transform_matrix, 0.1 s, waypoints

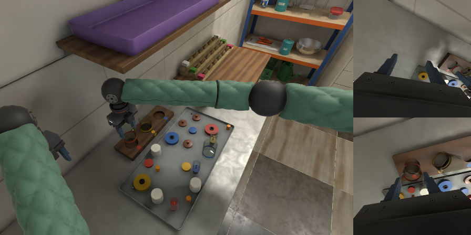R 1043 -72 121, -1 0 -100, 0 -100 0, 57. L 1060 200 204, 1 0 -100, 18 -98 0, 75. Base. Camera 599 232 725, 37 -57 -73, -84 -54 -1
right matrix: 1.000 -0.003 -0.014 1.043 -0.003 -1.000 0.001 -0.072 -0.014 -0.001 -1.000 0.121; gripper: 0.057
left matrix: 0.984 0.180 0.007 1.060 0.180 -0.984 -0.002 0.200 0.006 0.003 -1.000 0.204; gripper: 0.075
base: 0.000 0.000 0.000

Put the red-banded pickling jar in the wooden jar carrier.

right matrix: 1.000 0.001 0.000 1.044 0.001 -1.000 0.000 -0.074 0.000 0.000 -1.000 0.113; gripper: 0.052
left matrix: 0.984 0.179 -0.002 1.060 0.179 -0.984 0.004 0.199 -0.002 -0.005 -1.000 0.205
